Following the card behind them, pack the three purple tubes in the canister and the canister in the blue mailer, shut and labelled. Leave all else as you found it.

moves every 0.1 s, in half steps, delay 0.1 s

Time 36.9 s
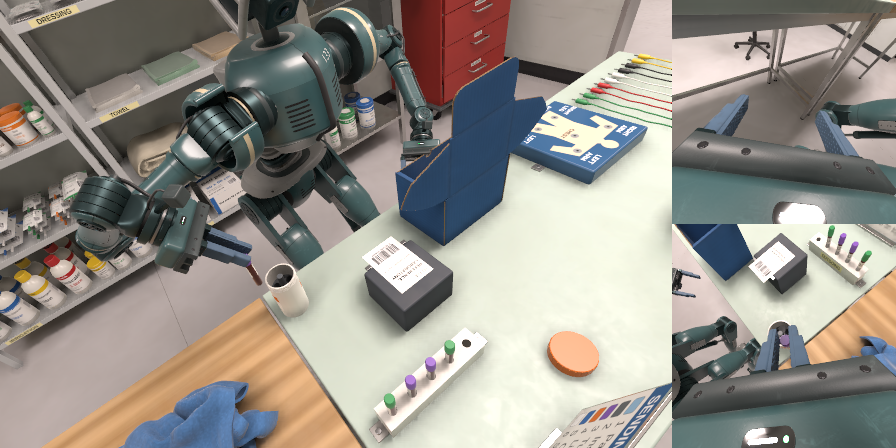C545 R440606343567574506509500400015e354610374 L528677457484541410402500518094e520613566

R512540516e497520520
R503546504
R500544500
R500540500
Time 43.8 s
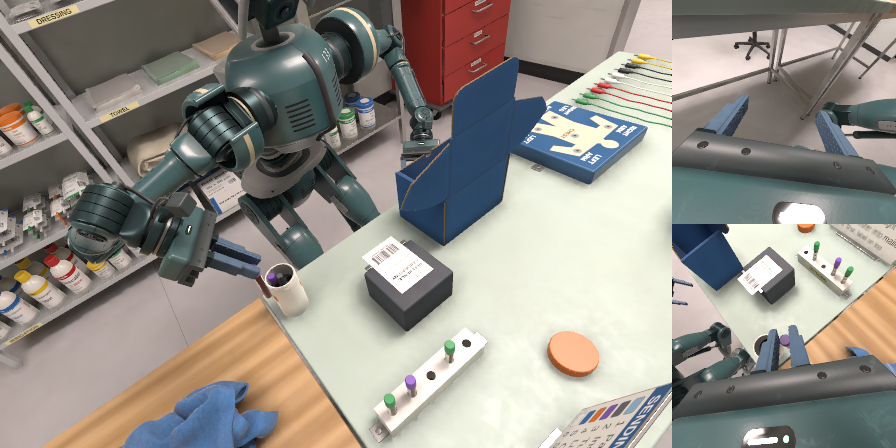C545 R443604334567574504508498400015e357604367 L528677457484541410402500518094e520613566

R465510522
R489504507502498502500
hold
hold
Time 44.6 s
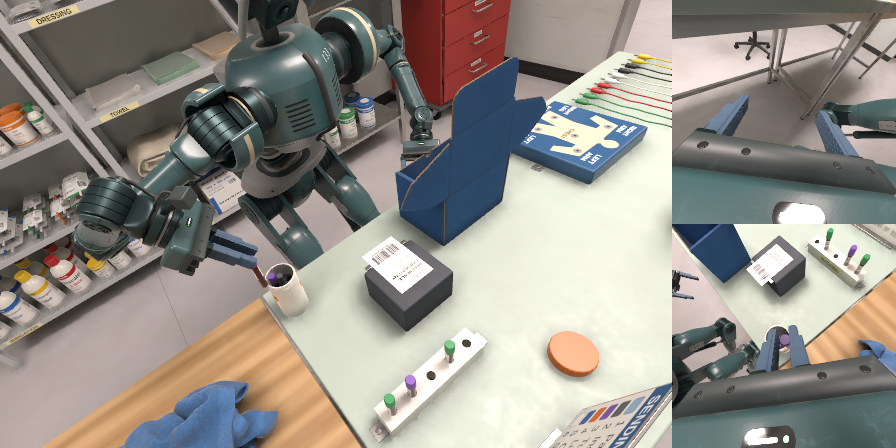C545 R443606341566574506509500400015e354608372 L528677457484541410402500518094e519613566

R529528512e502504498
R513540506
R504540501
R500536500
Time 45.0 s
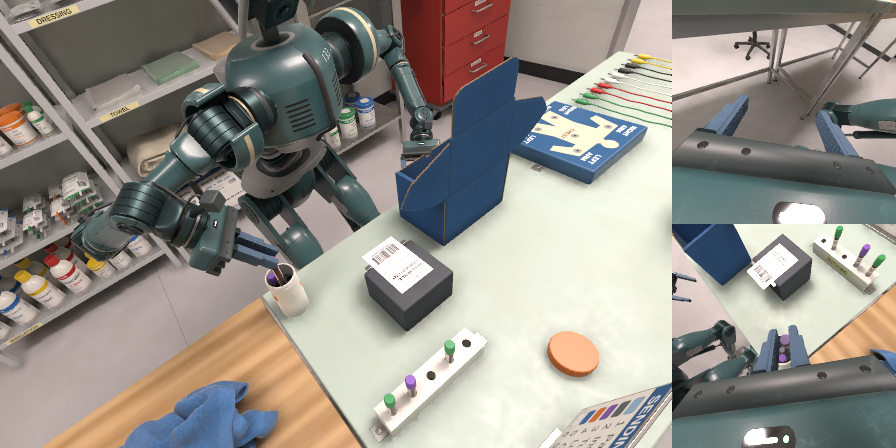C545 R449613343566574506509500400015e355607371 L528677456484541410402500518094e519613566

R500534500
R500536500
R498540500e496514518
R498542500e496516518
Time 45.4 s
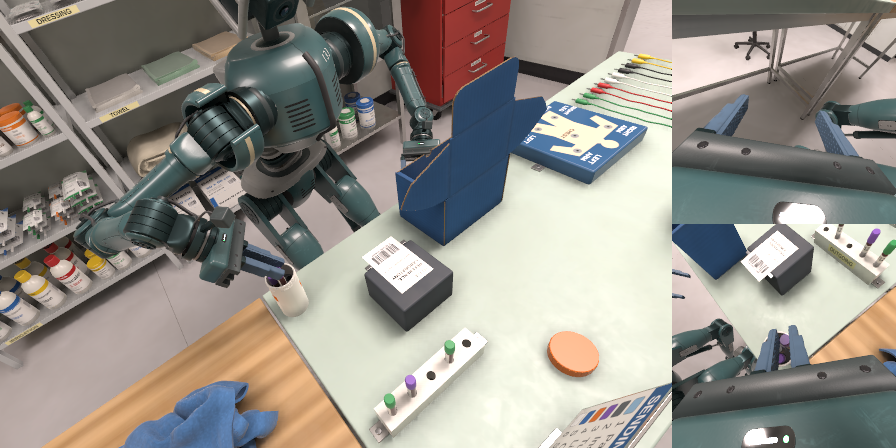C545 R449622343566574506509500400015e353610376 L528677457484541410402500518094e519613566

R500528500
hold
hold
hold
R500500500500500500511
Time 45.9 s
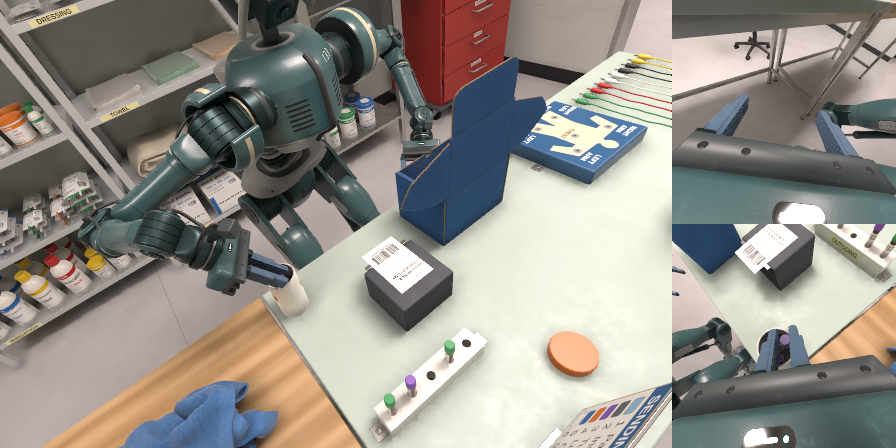C545 R449625343567574506509500400015e352611377 L528677457484541410402500518094e519613566

hold
hold
hold
hold
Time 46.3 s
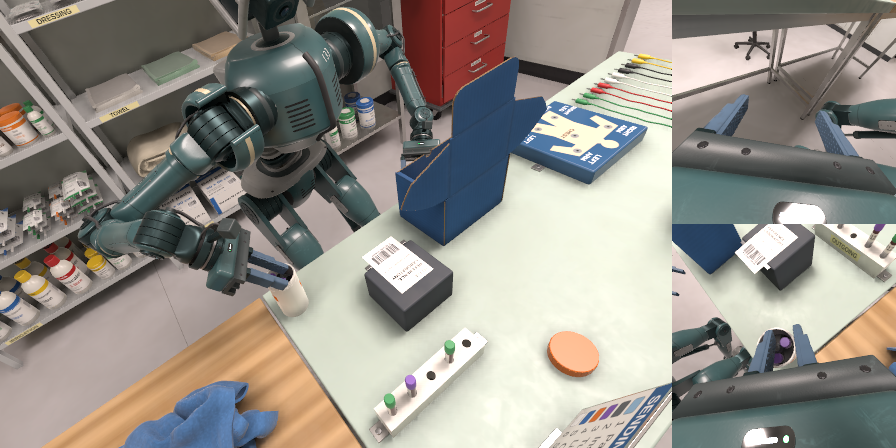C545 R449625343567574506509500400026e352611377 L528677457484541410402500518094e519613566

hold
R502476498500500500510
R505456493498502502500
R519462480
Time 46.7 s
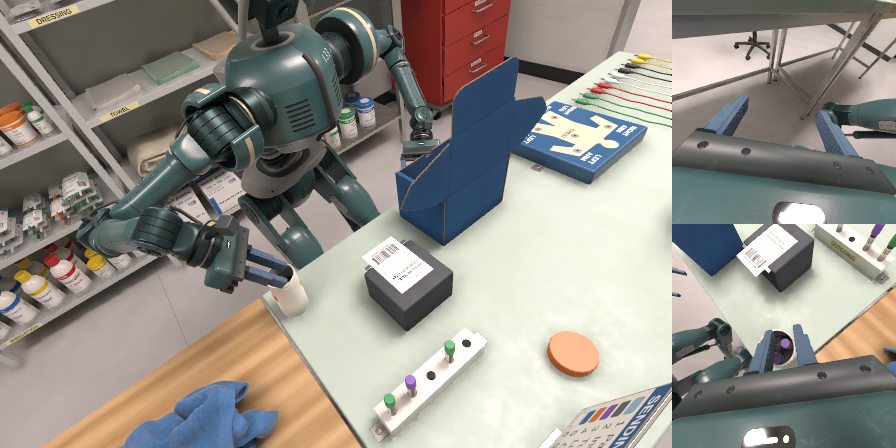C545 R449622343567574506509500400031e353610376 L528677457484541410402500518094e519613566

R533480466498502502500
R549494448498502502500e528458441
R563504436498502502500e541446431
R572510431498502502500e547436430
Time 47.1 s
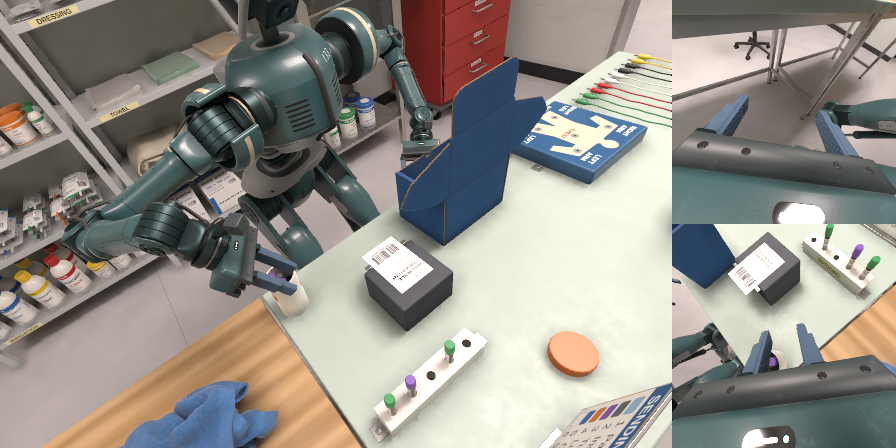C545 R457618334565576504508498400036e357603366 L528677457484541410402500518094e519613566

R574512429
R574510431500502498500
R575508431502500496500
R575506433
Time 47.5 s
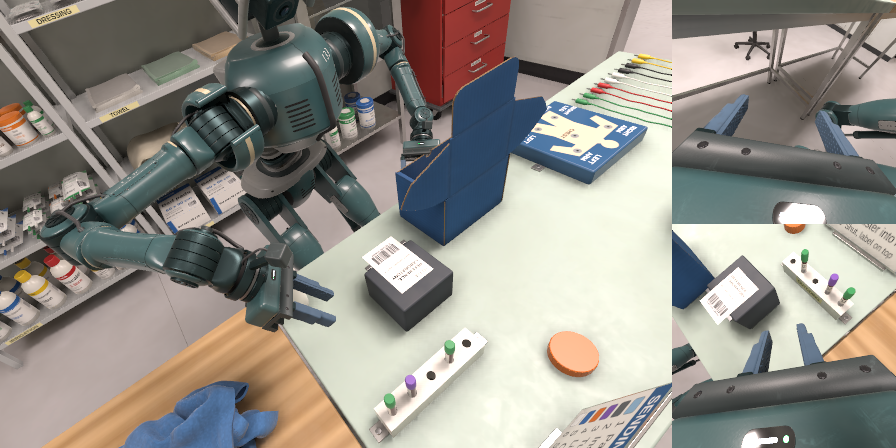C545 R473621320565576503507498400036e368588352 L528677456484541410402500518094e519613566

R577504431502498498500
R575504431502498498500
R574506431
R562506440501500496500
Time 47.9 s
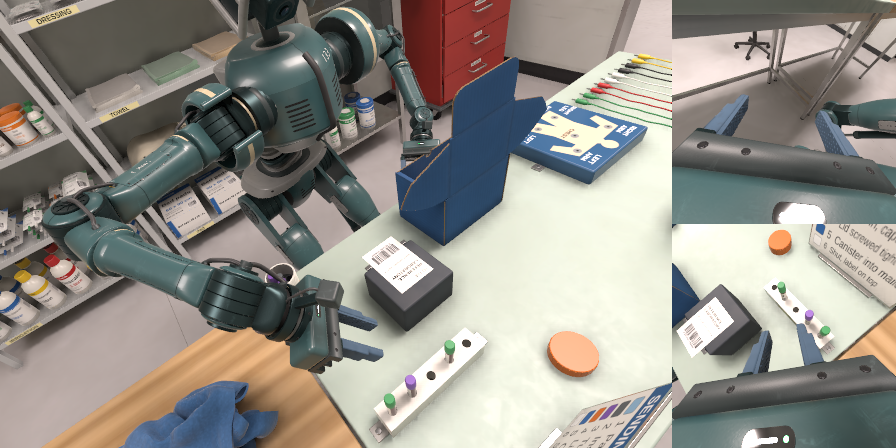C545 R489621305566575506509500400036e387576341 L528677456484541410402500518094e519613566

R549504452
R526502471
R507500491498500500500
hold
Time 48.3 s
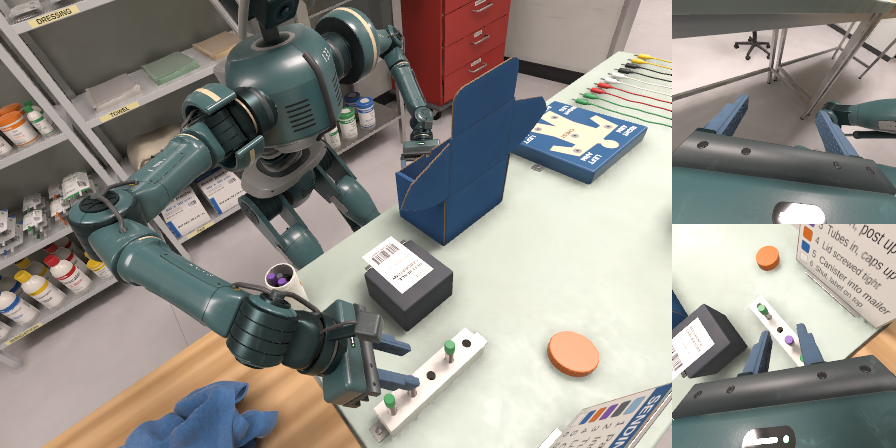C545 R498622297567574506509500400036e401574337 L528677457484541410402500518094e519613566

hold
R500502500
hold
R504516499500500500494
R510540497
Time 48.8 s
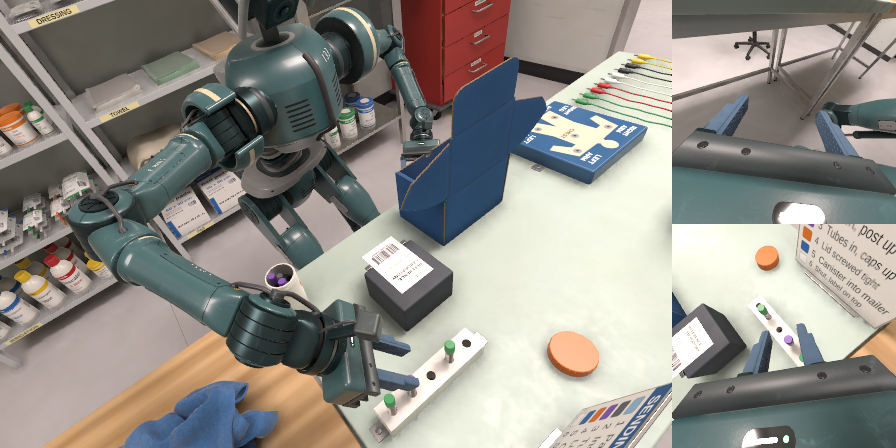C545 R498622297567574506509500400036e400574337 L528677457484541410402500518094e519613566

R512552498
R508546499
R504528501
R500512500
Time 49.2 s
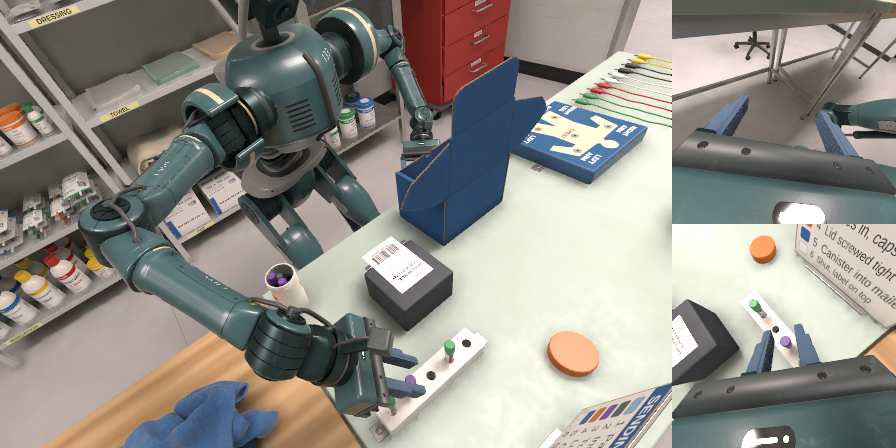C545 R500631296567574506509500400030e403577336 L528677456484541410402500518094e519613566

hold
hold
R500500500500500500482
hold
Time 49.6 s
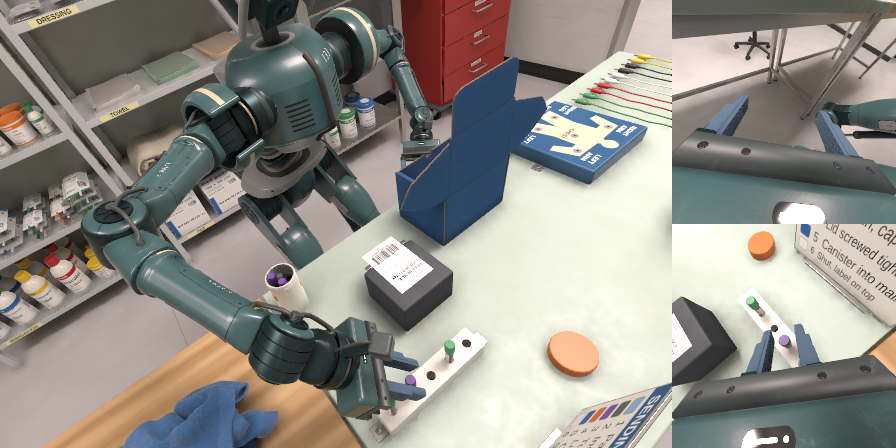C545 R500633296567574506509500400030e403577336 L528677457484541410402500518094e519613566

hold
hold
hold
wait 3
R500470500
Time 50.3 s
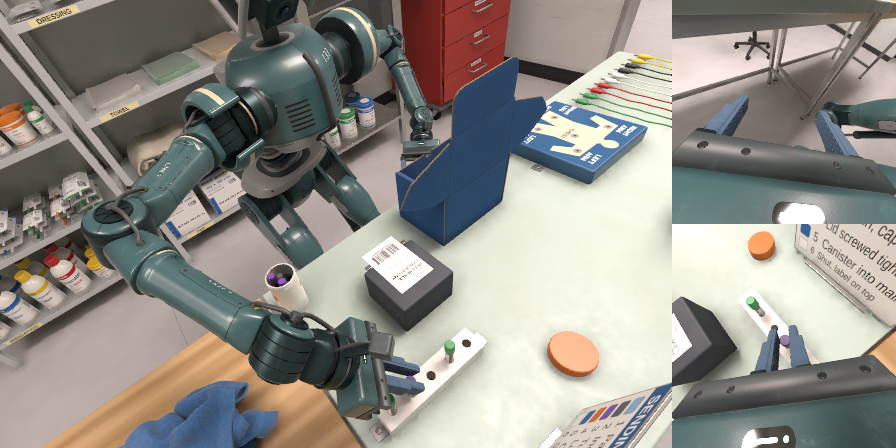C545 R500633296567574506509500400015e403577336 L528677457484541410402500518094e519613566

R500440500
R498428502
R493436505502498500500e493474505
R475448519502498496500
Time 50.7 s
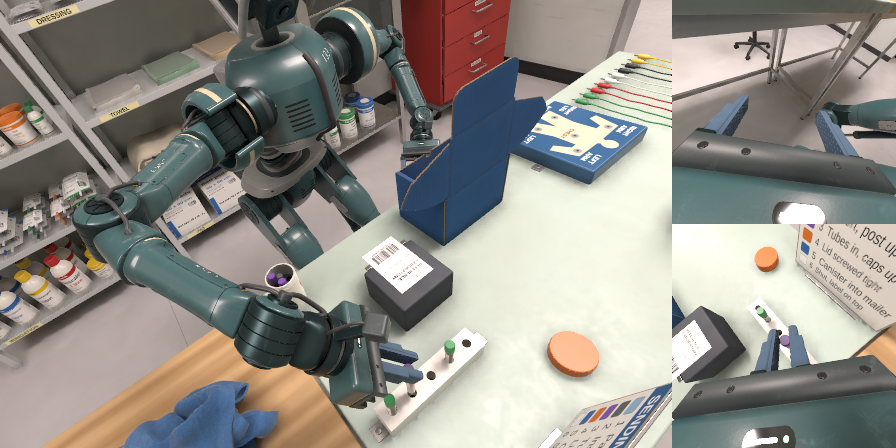C545 R499620297567574506509500400015e402573337 L528677457484541410402500518094e519613566

R455458536505498493500
R431468553505498493500
R417468562
R411470563500498498500
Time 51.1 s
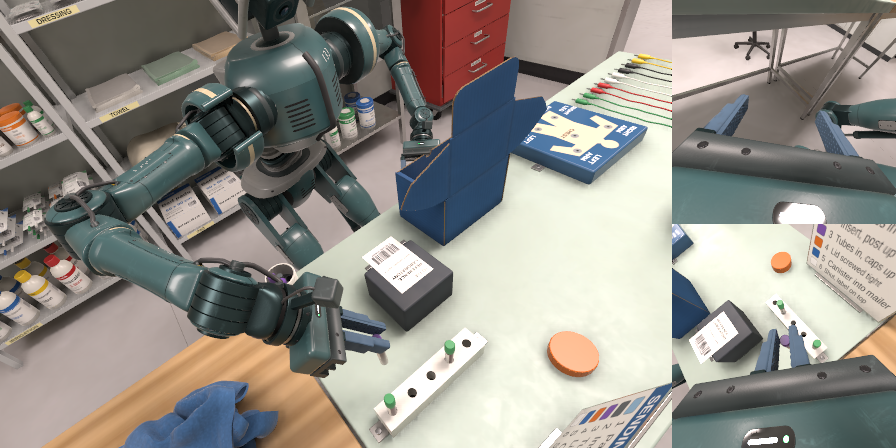C545 R488613305570571508510502401015e390574340 L528677456484541410402500518094e519613566

R409472563
R407476561498500500500
R406478556496502501500
R402482554496502503500e442572557
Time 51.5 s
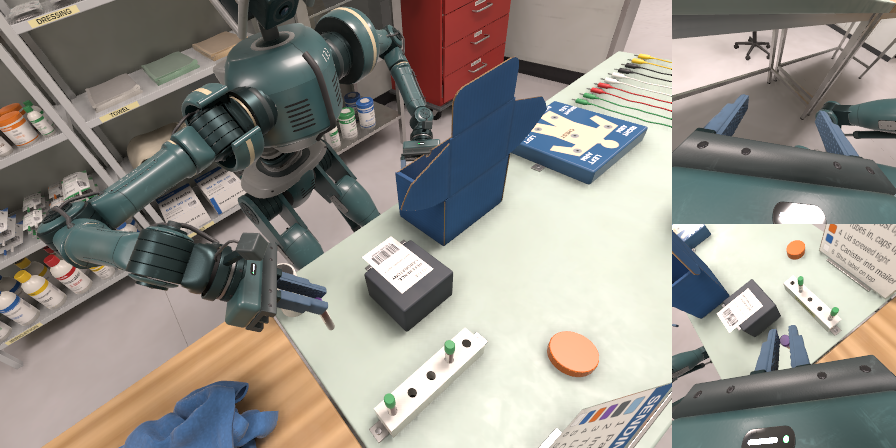C545 R469607318571570507510500400015e370585351 L528677457484541410402500518094e519613566

R400488554497502506500e452574558
R402494558499500508500e458570561
R405500560e466562562
R418504554501500504500e474556559
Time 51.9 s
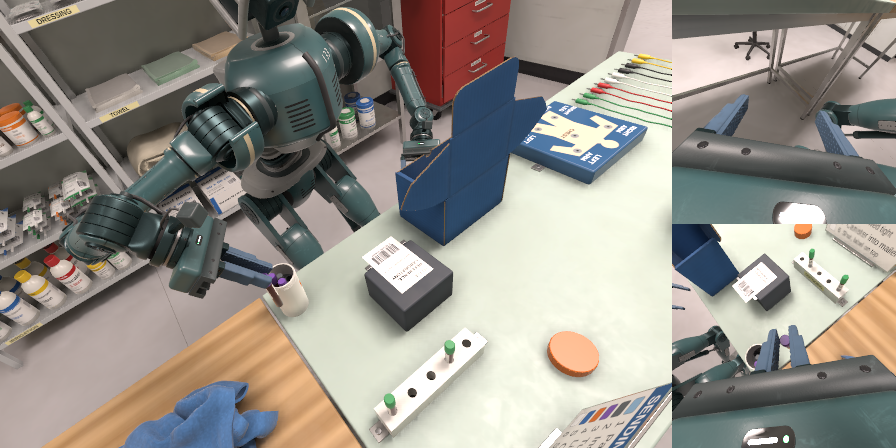C545 R445604332568573504508498400015e357604367 L528677457484541410402500518094e519613566

R436508546503498504500
R464506528
R489502511
hold
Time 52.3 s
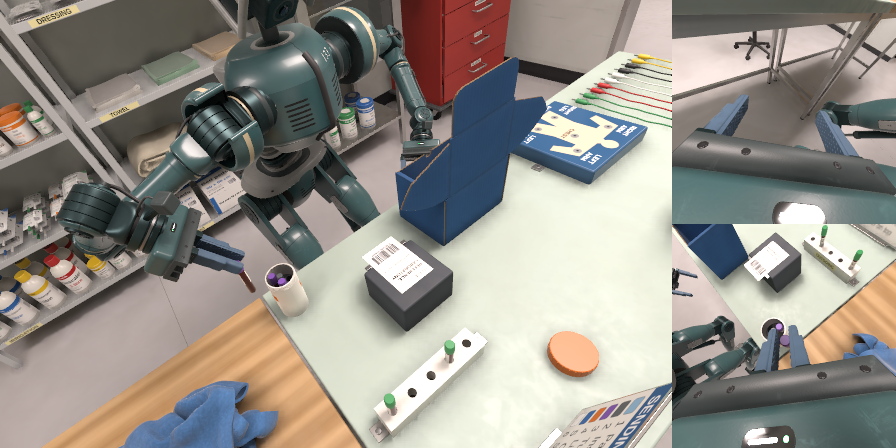C545 R437605338567574506509500400015e354610374 L528677457484541410402500518094e519613566

hold
R521502521
R543504542
R554504551e504494488
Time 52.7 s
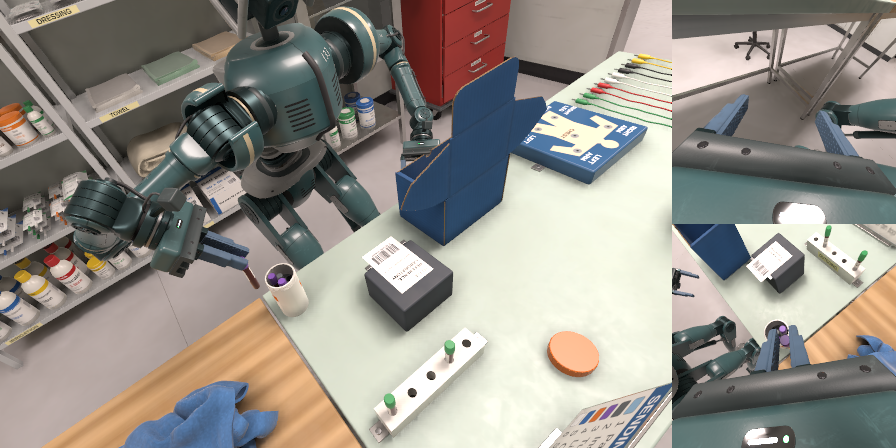C545 R440606341566574506509500400015e354609374 L528677456484541410402500518094e519613566

R554508549e504494486
R538522535e500500498
R518536518e494508513
R505540505e491514521
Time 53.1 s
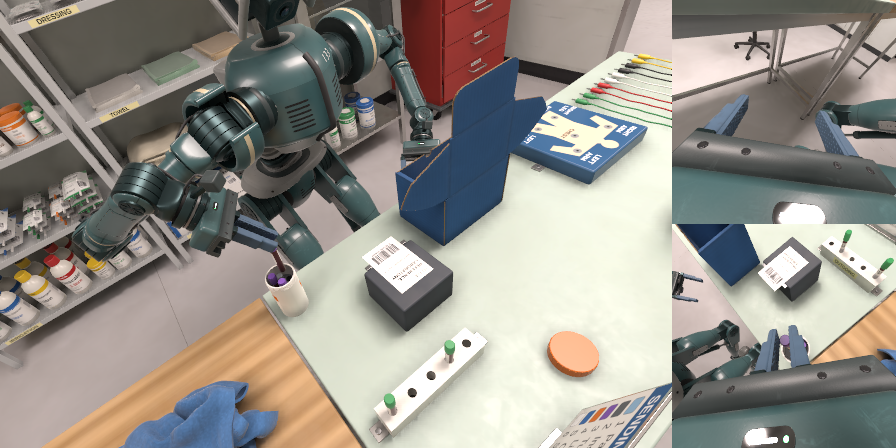C545 R449610350567574506509500400015e354609373 L528677456484541410402500518094e520613566

R500540500e493514521
R500538500
R500540500
R500544500
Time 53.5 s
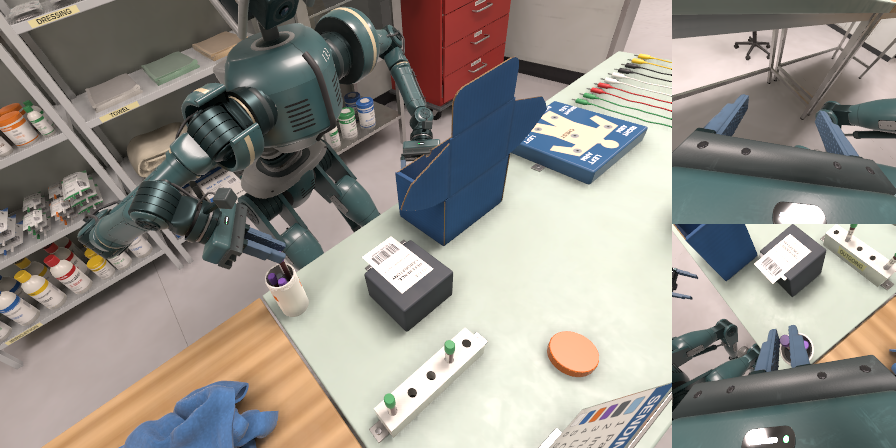C545 R450619350567574506509500400015e353611377 L528677457484541410402500518094e519613566

R498546500
R498530500
hold
hold
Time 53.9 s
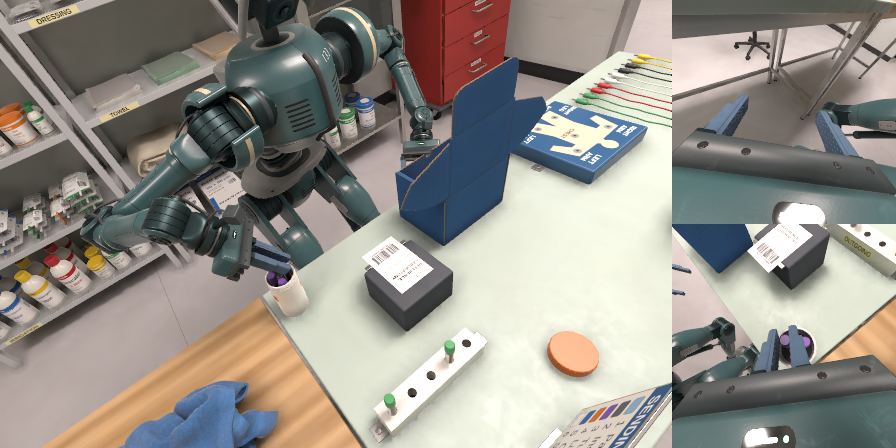C545 R449625350567574506509500400015e351612380 L528677457484541410402500518094e519613566

hold
R500498500500500500511
Re504508499
hold
hold
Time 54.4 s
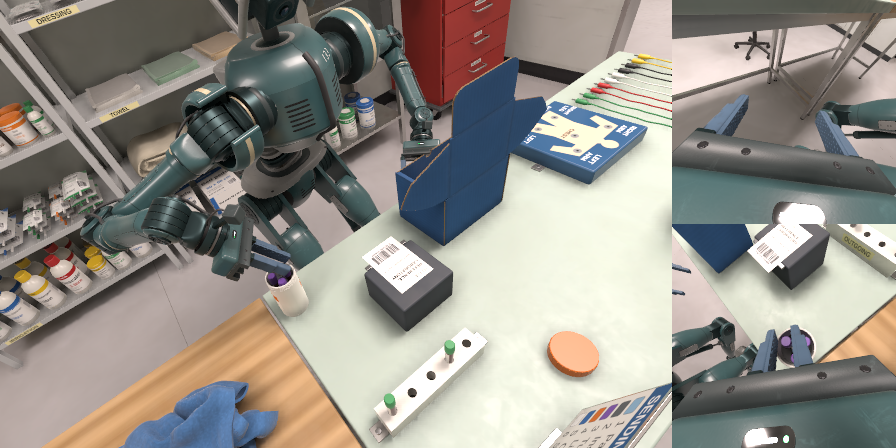C545 R449625350567574506509500400024e352612380 L528677457484541410402500518094e519613566

hold
hold
R504482499502502500540
R511466495502506502540
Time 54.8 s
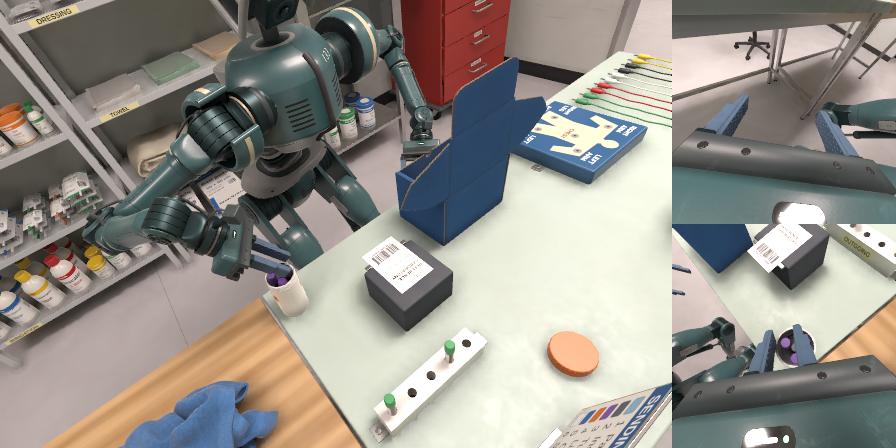C545 R449625350566574506509500400026e352612379 L528677457484541410402500518094e519613566

R536470487502510502540
R561484478504512502540
R583494468502514502540
R595500464500514502536
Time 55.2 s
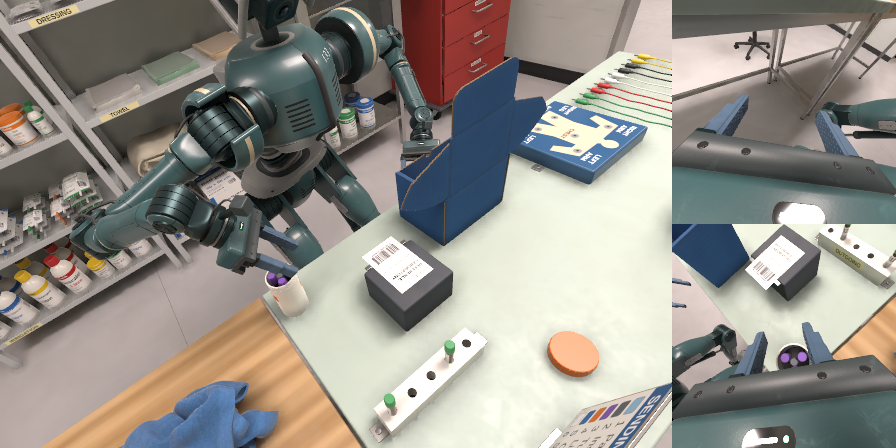C545 R457620348566575503503502400054e355605370 L528677457484541410402500518094e519613566

R601502465500514500500
R601504465498514498500
R601506465497514496500
R602508463497514496500
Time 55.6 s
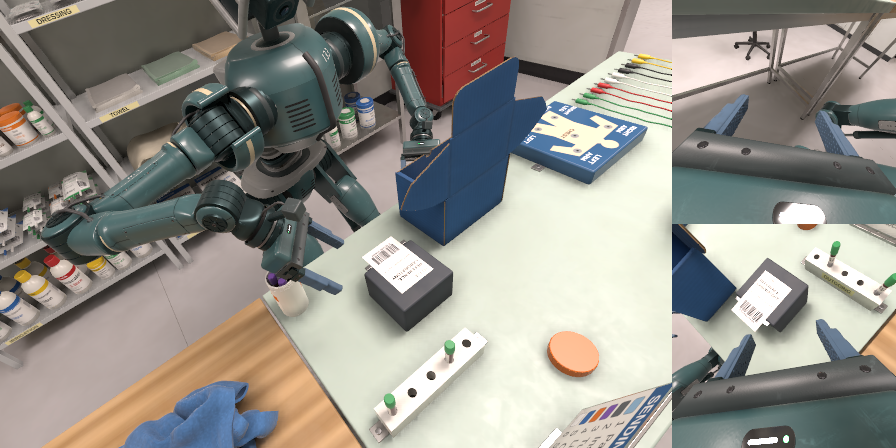C545 R478620340565576497493502400090e368587352 L528677456484541410402500518094e519613566

R602510463497512496500
R602512463497512496500
R600514463497514496500e603456467
R600514461497516496500e604462475
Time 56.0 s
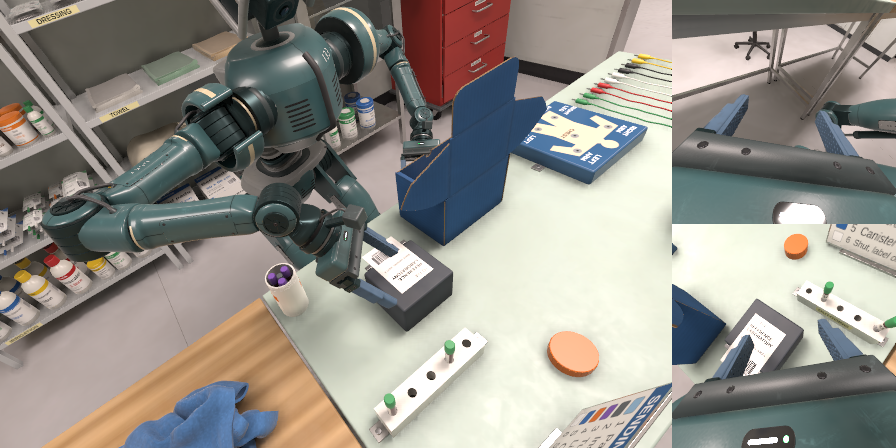C545 R500622332566574489484500401090e389575341 L528677456484541410402500518094e519613566

R600512459495516493500e605476481
R600514459495514493500e603488487
R598514456495514491500e602496493
R599516454497516492500e601506499
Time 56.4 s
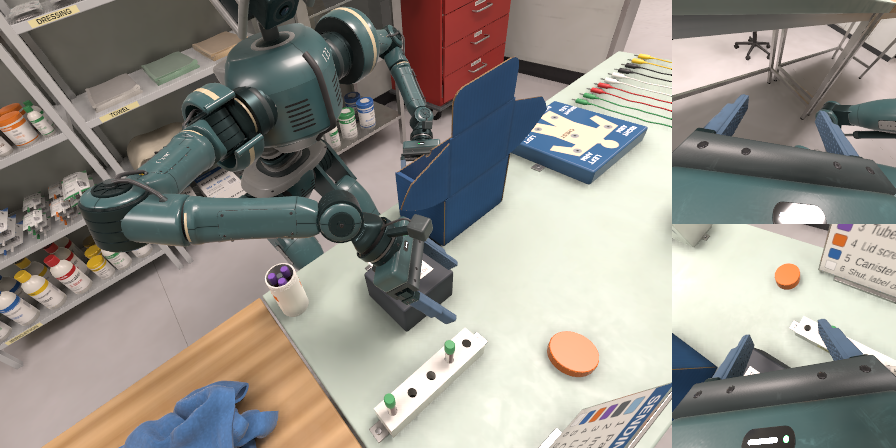C545 R521625324567571480473498404090e411569337 L528677457484541410402500518094e519613566

R599518454497516492500e600514505
R598520456497514492500e599520511
R598522460499512492500e601526517
R595522464499510494500
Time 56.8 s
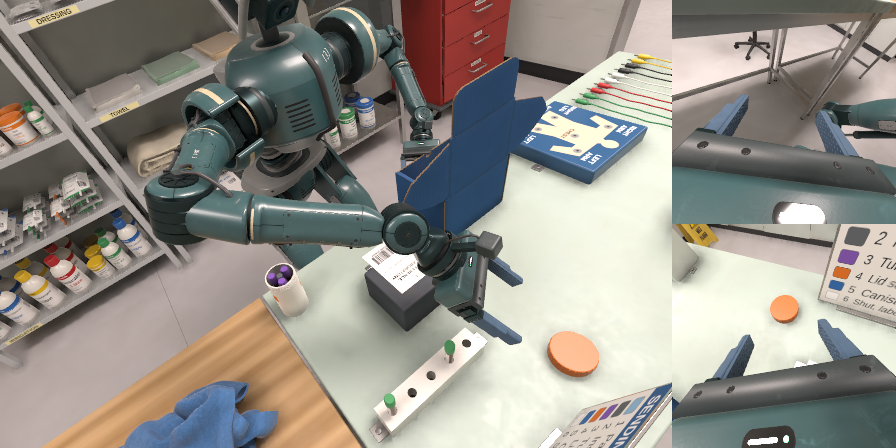C545 R543629315568567472463498407090e433571338 L528677457484541410402500518094e519613566

R583520468501506494500
R564516476501504496500
R537508483
R513502492498502498500
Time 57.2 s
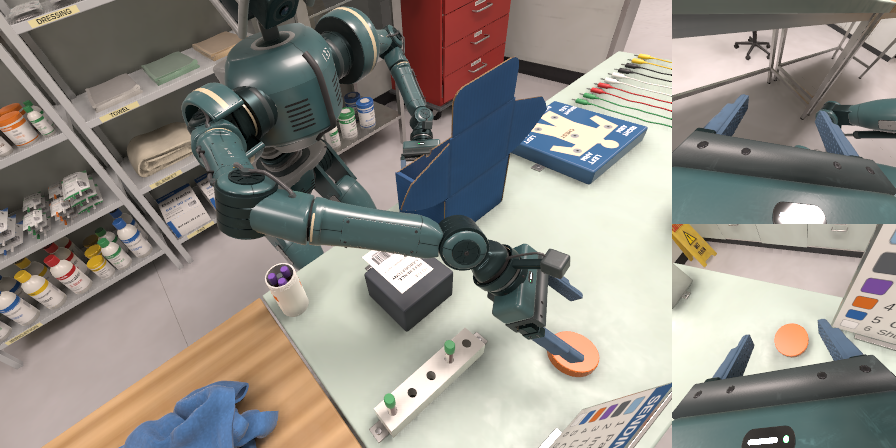C545 R561633309569565469459500409090e453579344 L528677457484541410402500518094e519613566

hold
hold
hold
hold
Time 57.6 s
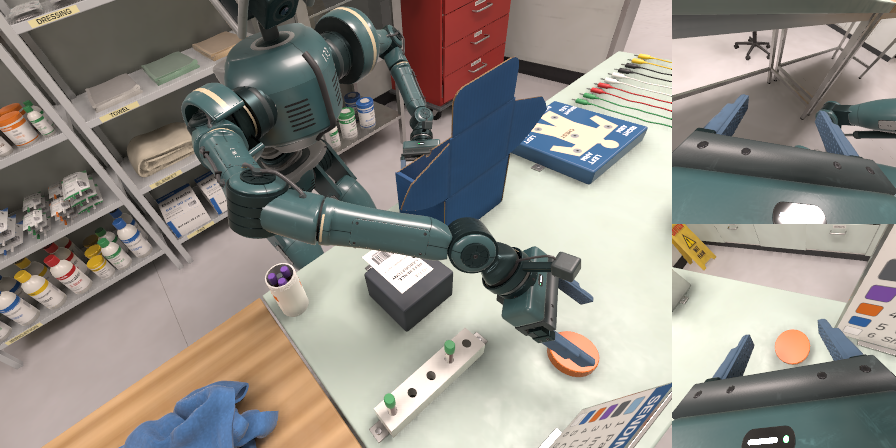C545 R562633309570564468458500409090e453579344 L528677457484541410402500518094e519613566

R502526496500500500496
R505550493
R507564491
R507558491
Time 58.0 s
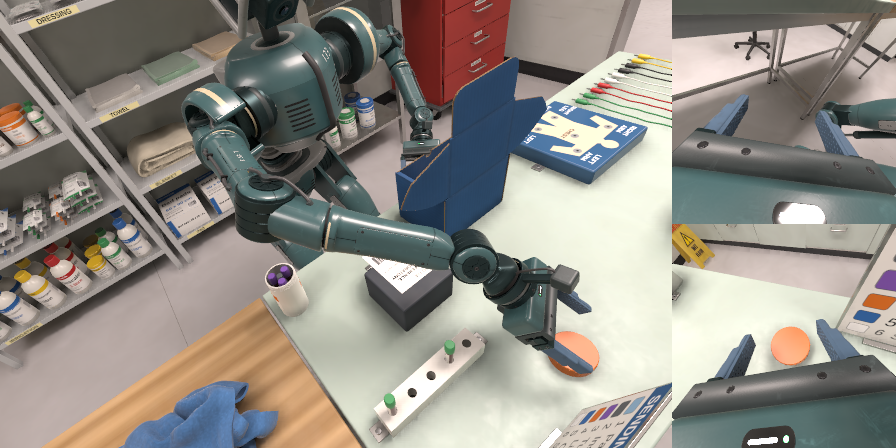C545 R563640308570564468458500409086e454583344 L528677456484541410402500518094e519613566

R505548495
R502532498
R500514500
R500506500
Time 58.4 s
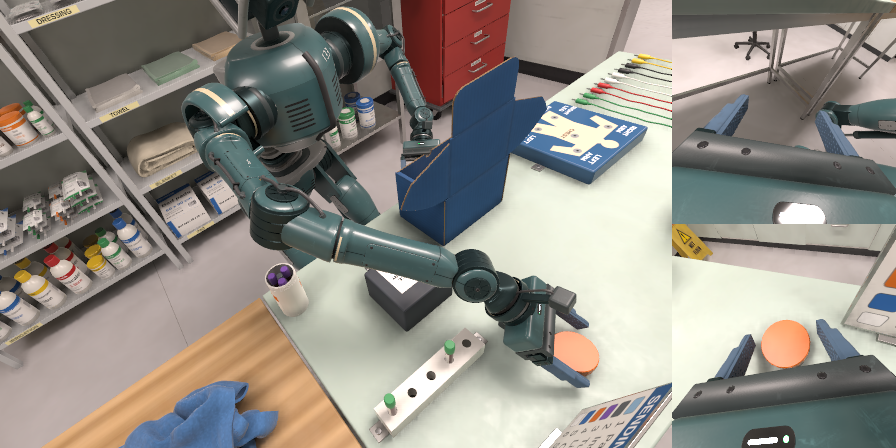C545 R563649307570564468458500409086e457590346 L528677457484541410402500518094e519613566

hold
R500500500500500500470
hold
hold
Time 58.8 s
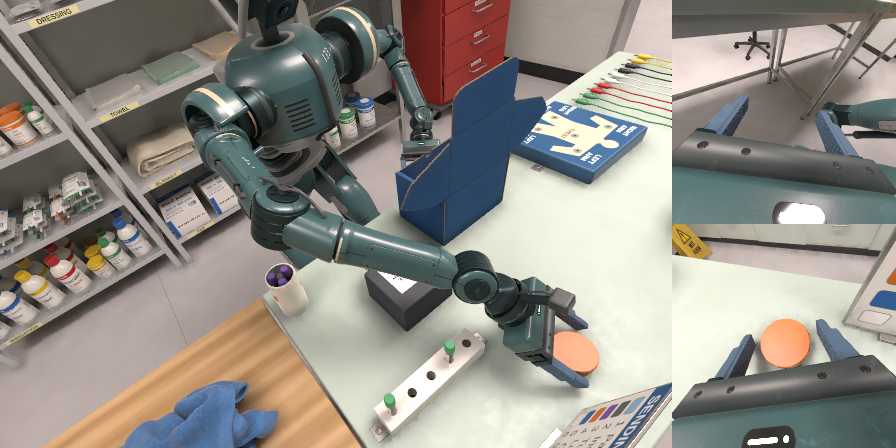C545 R564650307570564468458500409077e458590346 L528677457484541410402500518094e519613566

hold
hold
hold
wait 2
R500484500
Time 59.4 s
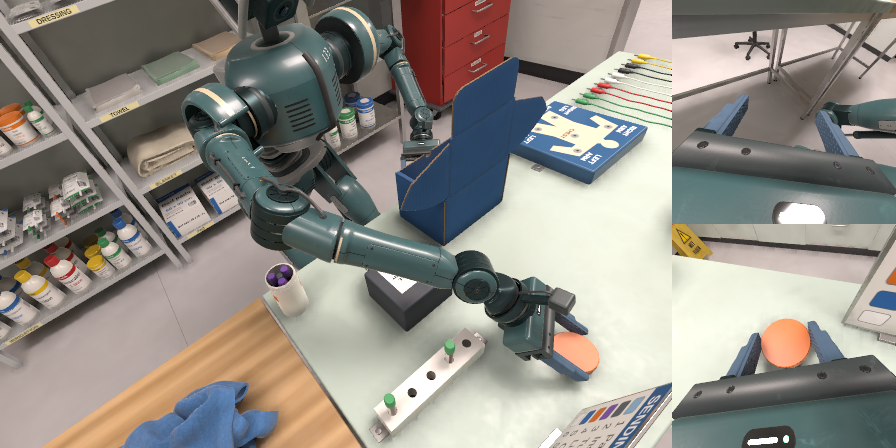C545 R564650307570564468458500409065e458590346 L528677457484541410402500518094e519613566

R500470500
R500462500
R498468500
R500480500
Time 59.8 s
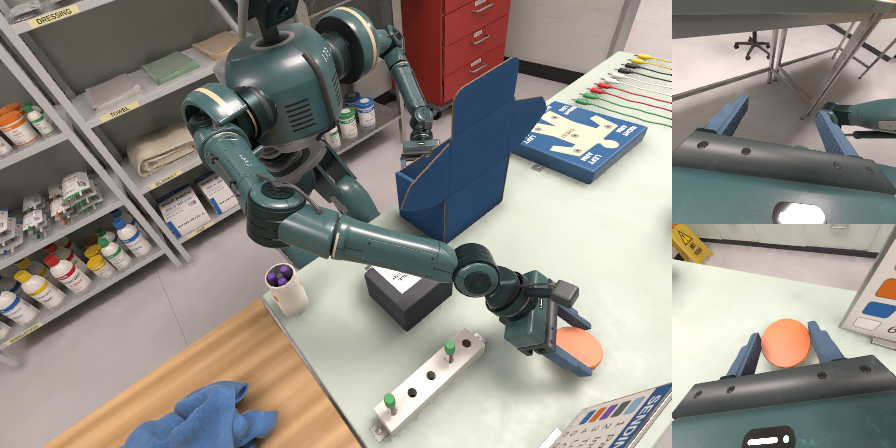C545 R564644307570564468458500409065e457587345 L528677457484541410402500518094e519613566

hold
hold
hold
hold
R500494500e502490500 L500494500
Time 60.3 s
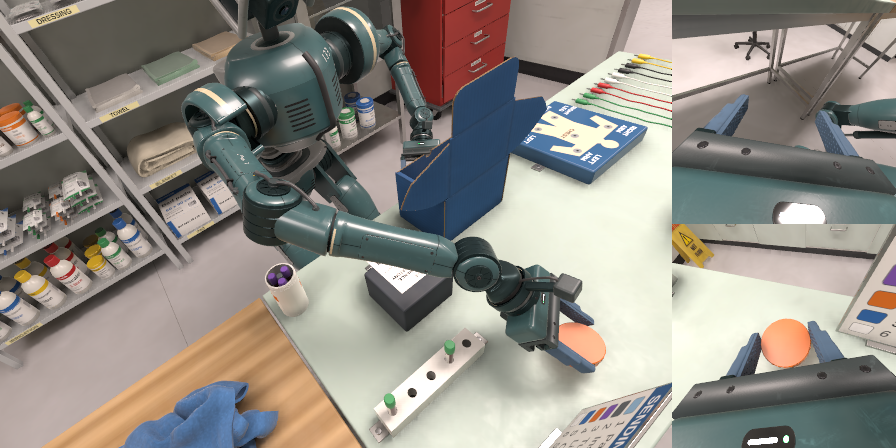C545 R564642307570564468458500409065e456586345 L528677457484541410402500518094e519613566

R500482500e502476502 L500482500e500482500
R500468500e502464500 L500468500e500470500
R498460500e500460500 L500460500e502460500
R500450500e498454500 L500450500e504450502
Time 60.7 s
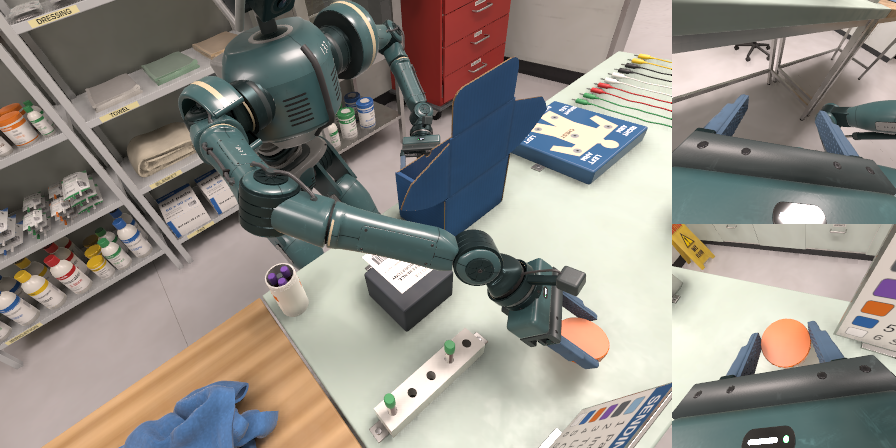C545 R564636307570564468458500409065e456579345 L528670456484541410402500518094e520607567

R500450500e498454500 L500450500e502450502
R500454500e500456500 L500454500e500454502
R500456500e500458500 L500456500e498458500
R500458500e500458500 L500458500e498458500
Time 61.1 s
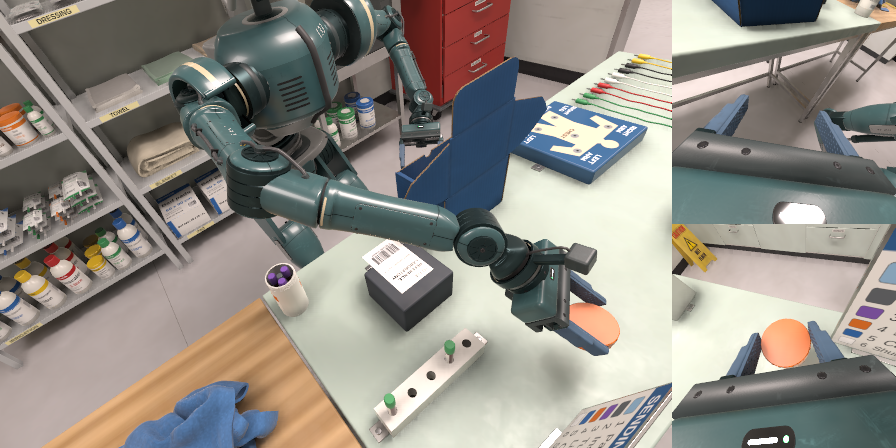C545 R564625307570564468458500409065e456569345 L528660456484541410402500518094e520597567

R500456500e500456500 L500456500e500456500
R500458500e500456500 L500456500e500456500
R500456500e500454500 L500454500e500456500
R500458500e500458500 L500458500e500458500
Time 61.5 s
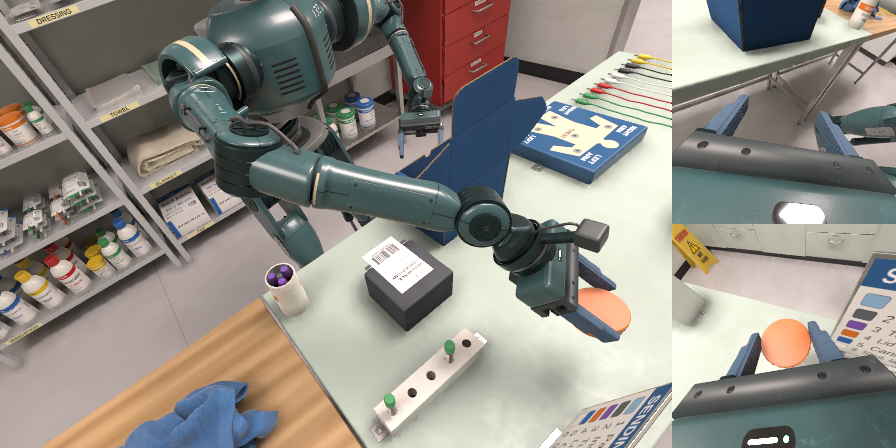C545 R564617307570564468458500409065e456562345 L528652456484541410402500518094e520589567

R500458500e500458500 L500460500e500458500
R500458500e500458500 L500460500e498458500
R500456500e500456500 L500456500e498458500
R500460500e502458500 L500460500e498460500
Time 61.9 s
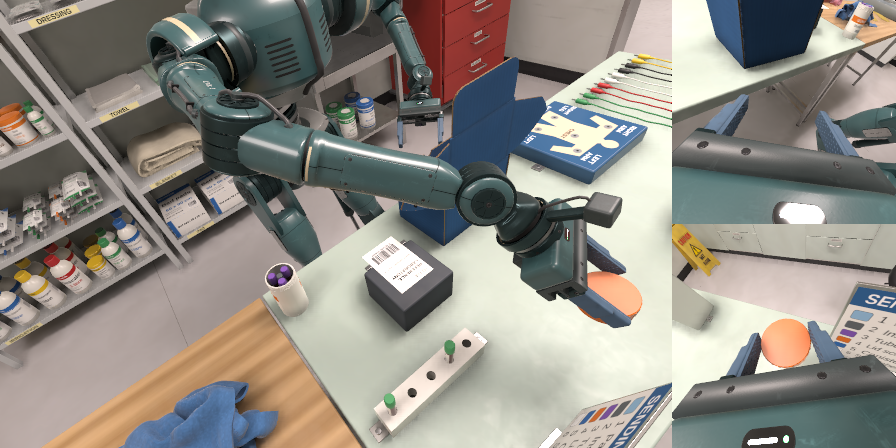C545 R564608307570564468458500409065e456553345 L528642456484541410402500518094e520580567

R500472500e502464502 L500470500e496468498
R500484500e502478500 L500484500e496482498
Le500494500
hold
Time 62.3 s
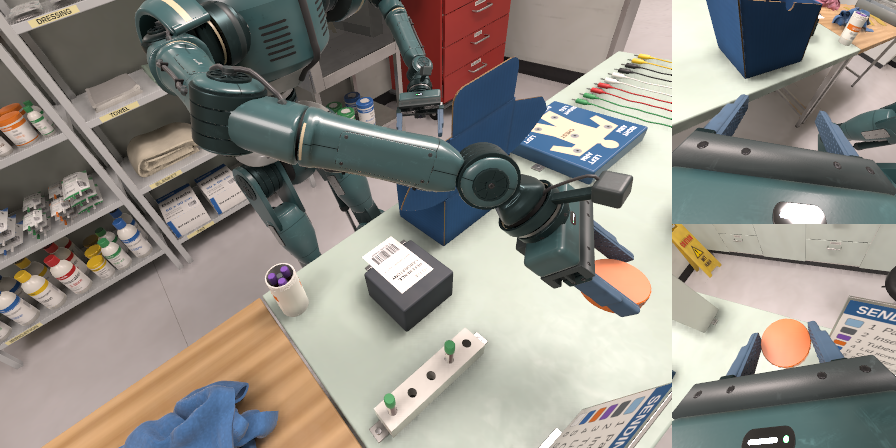C545 R563602307570564468458500409065e456545345 L528637457484541410402500518094e519573566

hold
hold
hold
B498502497
B492507488
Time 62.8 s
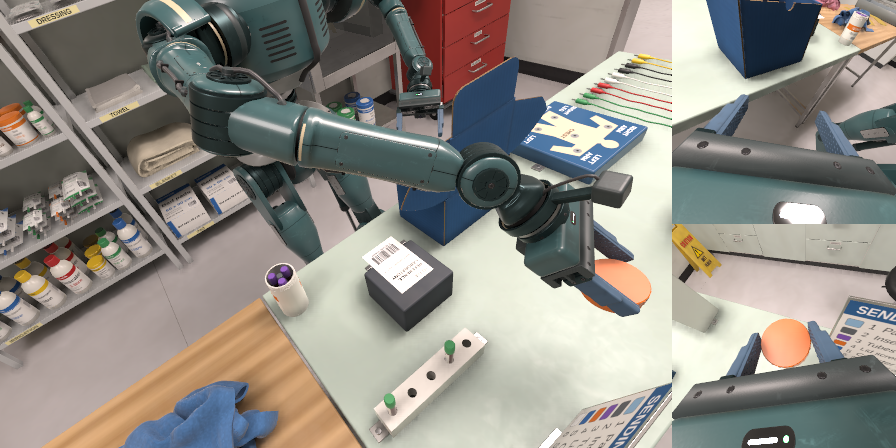C545 R564602307570564468458500409065e456546345 L528637456484541410402500518094e520573566

B483516475
B475524462
B470529453
B468532449
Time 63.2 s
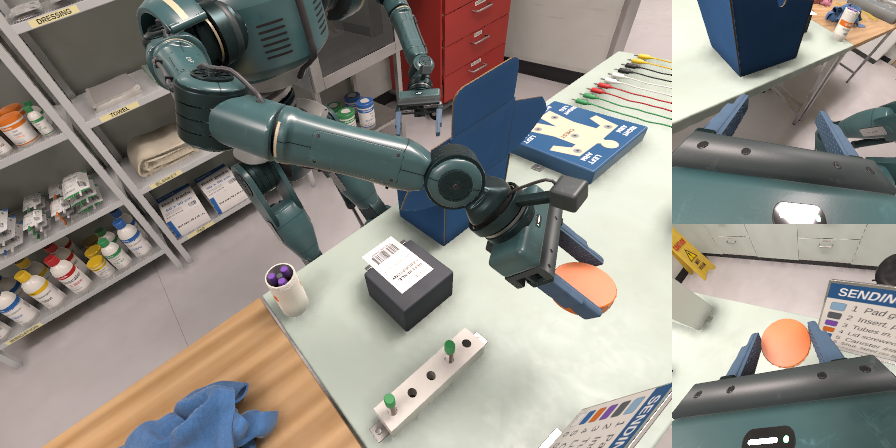C545 R552602307567564463452500412065e447546353 L526637459478541412403500525094e525573570

B468532450
B471528455
B477522464
B485515476
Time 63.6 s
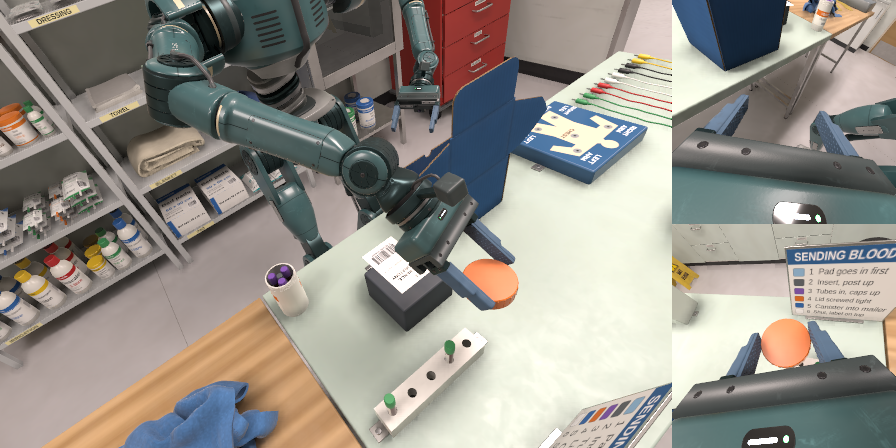C545 R526602313561564454440500420065e430546373 L524637467465541416408500538094e539573576

hold
hold
hold
hold
